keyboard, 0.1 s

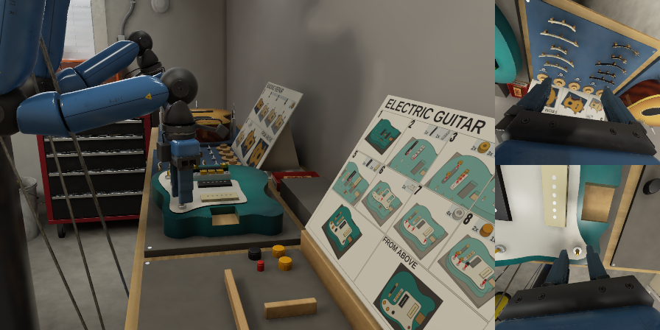R -134 302 804, 0 100 0, 47 1 -88, 34. L -248 204 1315, 35 93 12, -33 0 94, 94. Base. Camera 1260, 0 28 96, 100 -1 0

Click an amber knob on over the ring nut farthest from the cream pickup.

R> d9 r5 s5 q5 z5
